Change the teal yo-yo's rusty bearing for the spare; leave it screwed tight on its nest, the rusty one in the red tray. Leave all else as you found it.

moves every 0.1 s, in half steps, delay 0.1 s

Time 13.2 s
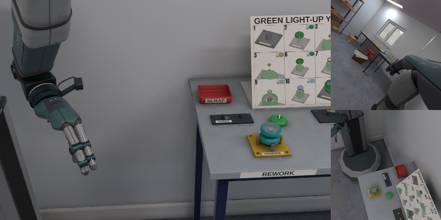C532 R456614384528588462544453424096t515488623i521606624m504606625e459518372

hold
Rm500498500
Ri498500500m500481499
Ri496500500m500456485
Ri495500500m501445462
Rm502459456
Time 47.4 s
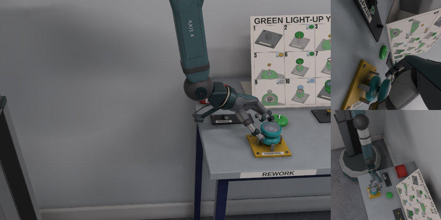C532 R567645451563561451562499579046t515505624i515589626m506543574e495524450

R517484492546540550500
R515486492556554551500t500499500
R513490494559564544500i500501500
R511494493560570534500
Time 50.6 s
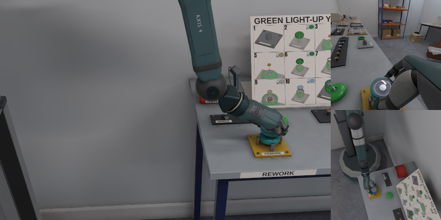C532 R568643449532584543581499442033t516513624i515579625m506543571e497518441

R509494511431416524500m500500497
R505496511432410510500
R501498512434410498500m500500497
R497500512435412488500
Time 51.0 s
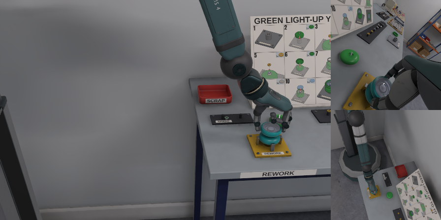C532 R569643449501600502600499500033t517513624i515578625m506543567e498512444

R493504509433414474500t498514498m500500497
R491506507432420461500
R489510505434432447500
R489510505439446440500t497514498m500501499
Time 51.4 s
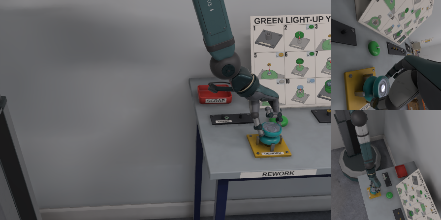C532 R568643450537583458576500565033t517513624i515578625m506543564e497517448

R492506501461468459500
hold
hold
R502500500500500498500
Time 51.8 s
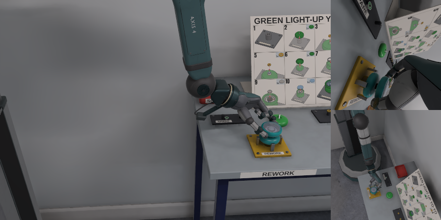C532 R567643450563560451561501579033t516513624i515579625m506544563e495523449

hold
Rt498511499i501490499
R502498498502500500500t500504500i501497500
R502498498502502502500t500499500i500501500
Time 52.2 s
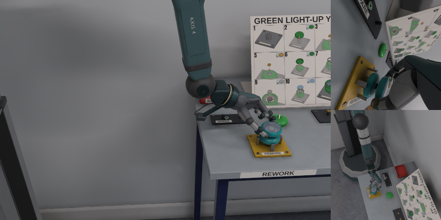C532 R567643450563560451561500579034t516513624i515579625m506544563e495523449

R504498499504502502500t500497500i500503500
R504498499507504507500t500495500i500505500
R506496499523518525500t499494500i500507500m500499505
R508494497541534541500t499496500i500505500m500499507
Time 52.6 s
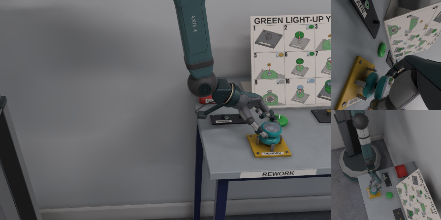C532 R568643450560563451563500578039t516510624i515582625m506544563e496522449

R511492495549546544500t499499500i500502500m500499507
R509492495551554541500m500500506
R509494495552560533500
R507496495549564524500
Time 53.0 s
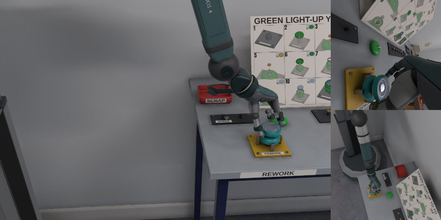C532 R568643449523591465585499553043t515507624i515587625m506543571e498513447

R505496493551566514500m500500501
R503498490549570508500m500500501
R501500492550570502500
R497502492549568496500
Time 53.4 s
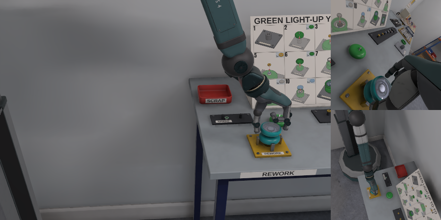C532 R569642449500600498600500506043t515507624i515587625m506543574e498512444

R495502491550566488500
R493504491551564480500
R491506491554560472500
R491506493553554466500
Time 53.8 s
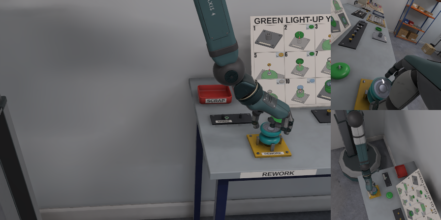C532 R568643449516593532590500457043t515507624i515587625m506543574e498514441

R491508495554546458500
R491510495550536456500
R492506497532520470500
hold
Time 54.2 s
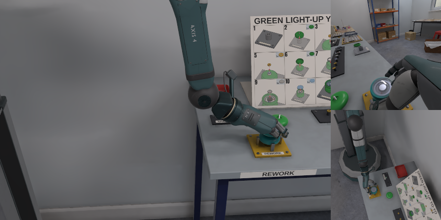C532 R568643448554565553569500428043t515507624i515587625m506543574e495526440

hold
R500500500500500500500
Rt500505500i500495500
R502500498498500500500
R502498498496498501500t500505500i500495500
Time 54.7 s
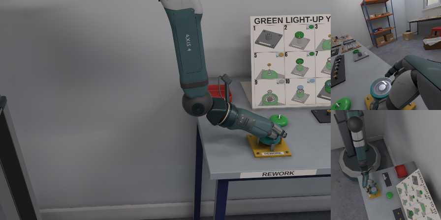C532 R568643448559560554567500426040t515509624i515584625m506543574e494529440

R500498500496498503500t500504500i500495500
R500498500498498504500t500499500i500495500
R502500500498498504500i500499500
R502500500496498503500t500505500i500496500
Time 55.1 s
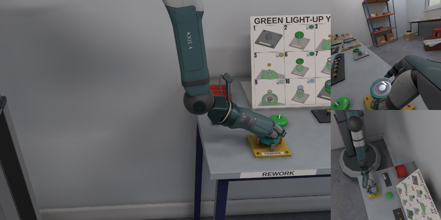C532 R568643448557563553568500427036t515510624i515580625m506543574e494527440

R500500502496498503500t501511499i501491499m500500497
R502498502491494507500t501514499i501487498
R507494505468476528500m500500497
R511492505444454547500t500514499i501486498m500500497
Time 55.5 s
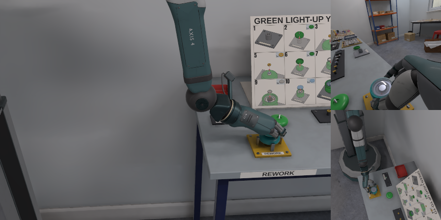C532 R568643448551570551572499430033t516513624i515578625m506543572e495526440

R511492507432436546500m500500497
R511492509431424536500m500500497
R507494511431416524500m500500497
R505498511432412512500
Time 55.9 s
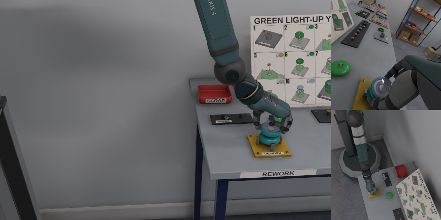C532 R569643449507598520597499474033t516512624i515578625m506543568e498514442

R501500512434410498500m500500497
R497500512433410488500
R493504509433414474500
R489506509432422461500t498515498m500501498
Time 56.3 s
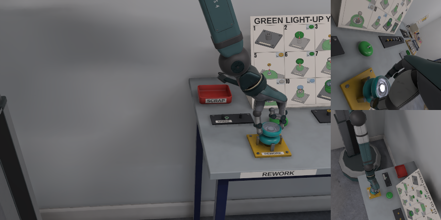C532 R568643450518593469588499548033t517512625i515578625m506543565e498513447

R487510504432432447500
R487512504437446440500
R492506503461468459500
R498502500486490484500
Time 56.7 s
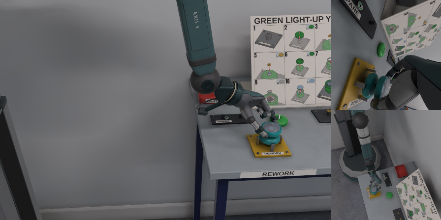C532 R568643450560563451563500578034t516513624i515578625m506544563e496521449

hold
R500500500500500498500t498514498
hold
Rt498510499i501490499
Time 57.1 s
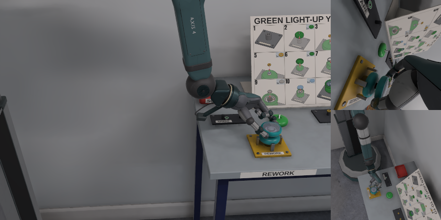C532 R568643450563559451561500579033t516513624i515578625m506544563e495523449

Rt500504500i501497500
R502498498502502502500t500499500i500501500
R502498498503502504500t500497500i500503500
R502498500505504507500t500495500i500505500
R504496499523516525500t499494500i500508500m500499505
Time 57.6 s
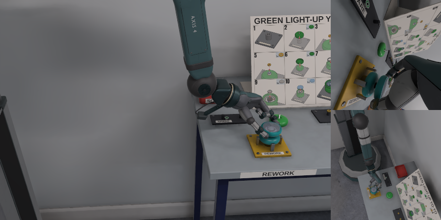C532 R568643450562562451562500578037t516510624i515581625m506544563e495523449

R508494497541534541500t499496500i500505500m500500506
R511492495549546544500t499499500m500500506
R509492495551554541500m500500506
R509492495552560533500m500499505
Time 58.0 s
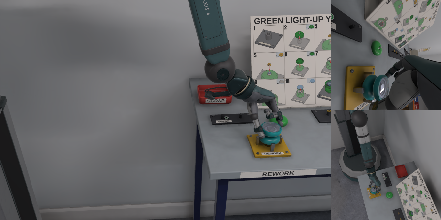C532 R568643449529588462581499558044t515506624i515587625m506544569e497515448

R507496495551564524500
R505498493550566516500m500500502
R503500490549568508500
R501500490550570502500
